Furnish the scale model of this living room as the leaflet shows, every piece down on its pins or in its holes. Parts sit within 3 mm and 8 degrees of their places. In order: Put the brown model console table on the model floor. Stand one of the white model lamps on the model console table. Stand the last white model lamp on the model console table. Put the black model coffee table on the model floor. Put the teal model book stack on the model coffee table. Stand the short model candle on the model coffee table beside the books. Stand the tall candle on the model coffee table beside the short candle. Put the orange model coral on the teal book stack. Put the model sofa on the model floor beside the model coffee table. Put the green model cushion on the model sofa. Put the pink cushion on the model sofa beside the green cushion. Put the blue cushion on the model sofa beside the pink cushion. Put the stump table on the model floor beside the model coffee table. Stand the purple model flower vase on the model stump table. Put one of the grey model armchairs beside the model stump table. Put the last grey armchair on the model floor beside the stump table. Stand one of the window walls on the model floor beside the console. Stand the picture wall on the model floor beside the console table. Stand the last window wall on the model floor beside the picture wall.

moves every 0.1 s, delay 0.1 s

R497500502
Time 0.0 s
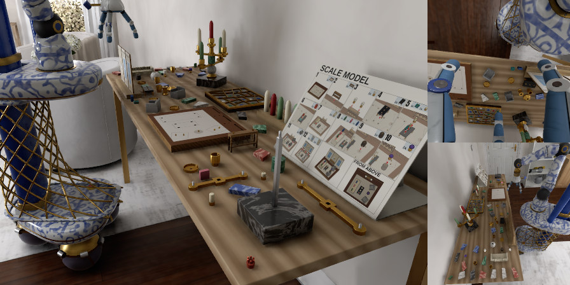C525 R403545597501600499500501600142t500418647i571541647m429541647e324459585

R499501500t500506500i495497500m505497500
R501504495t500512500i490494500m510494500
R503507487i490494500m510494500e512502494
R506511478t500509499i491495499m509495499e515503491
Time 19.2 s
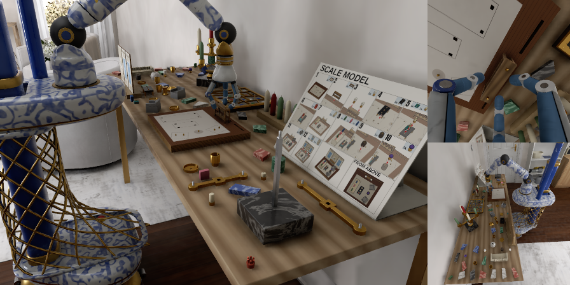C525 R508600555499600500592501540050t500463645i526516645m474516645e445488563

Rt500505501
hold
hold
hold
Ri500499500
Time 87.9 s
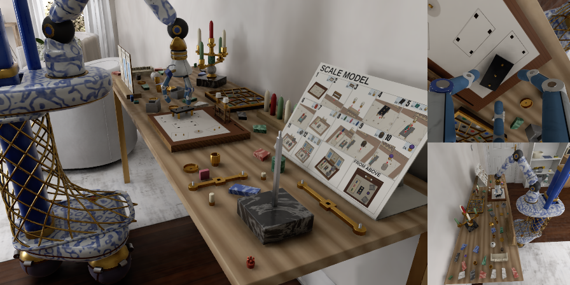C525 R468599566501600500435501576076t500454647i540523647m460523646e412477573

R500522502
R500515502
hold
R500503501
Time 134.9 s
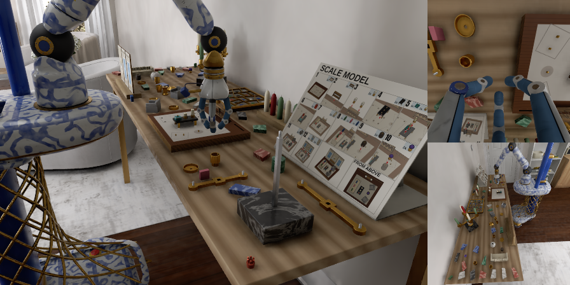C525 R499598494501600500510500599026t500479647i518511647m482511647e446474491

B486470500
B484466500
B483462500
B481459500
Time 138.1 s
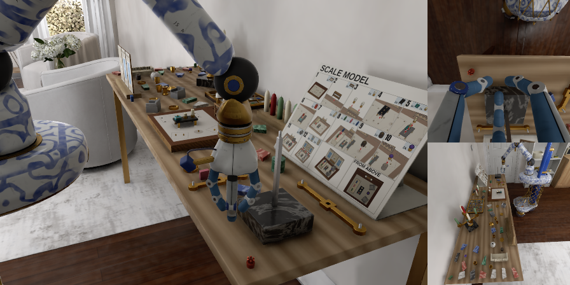C525 R510601388500600500510500599026t500479647i518511647m482511647e450484399

R513502470
R509502479
R506501487
R502500494
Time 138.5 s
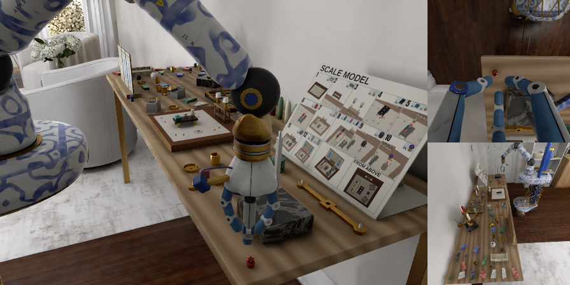C525 R515602374500600500510500599026t500479647i518511647m482511647e453490392

hold
R500500500
hold
hold
R500505500
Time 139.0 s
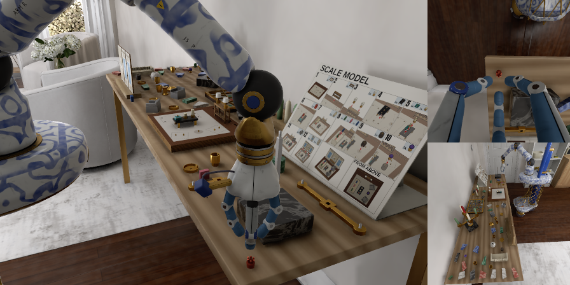C525 R516602372500600500510500599026t500479647i518511647m482511647e453491391

R501511501
R502518501
R503522501
R502522501
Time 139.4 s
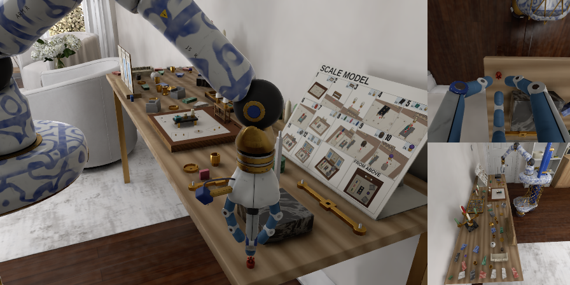C525 R516607373500600500510500599026t500479647i518511647m482511647e455494390

R501519501
R500514500
R500509500
R500504500
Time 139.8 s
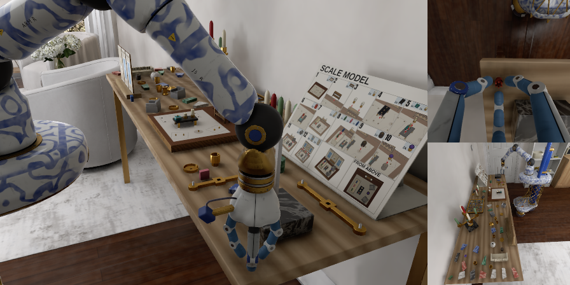C525 R517615373500600500510500599026t500479647i518511647m482511647e458499390

hold
hold
Rt500504500i497498500m503498500
Rt500506500i495497500m505497500
hold
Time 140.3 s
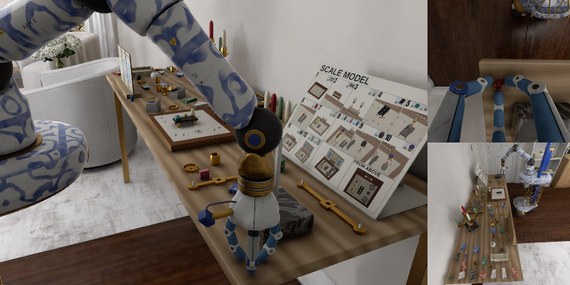C525 R517616373500600500510500599025t500480647i518510647m482511647e458500390

Rt500506500i495497500m505497500
Rt500502499i498499499m502499499
Rt500504498i495497497m505497497
Rt500504498i495497497m505497497
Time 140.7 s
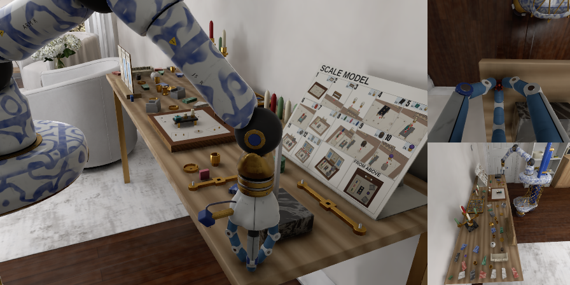C525 R517616373500600500510500599013t500486647i513508647m487508647e458500390

Ri496497498
Rm504498499
hold
hold
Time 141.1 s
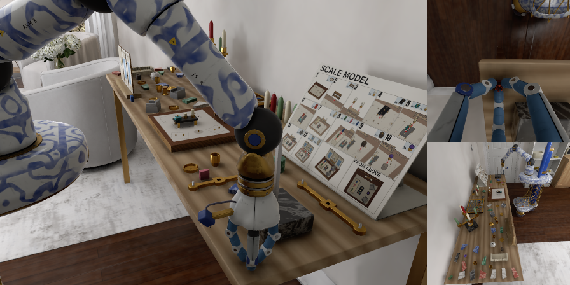C525 R517616373500600500510500599011t500487646i512507646m488507646e458500390

R500497500
R500493500
R500486500
R499479501
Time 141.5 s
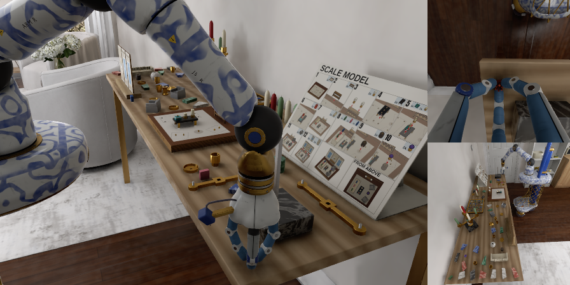C525 R517615373501600500510500599011t500487646i512507646m488507647e458499390

R496473506
R493471512500502500500
R488477521501504500500
R483484530501505501500
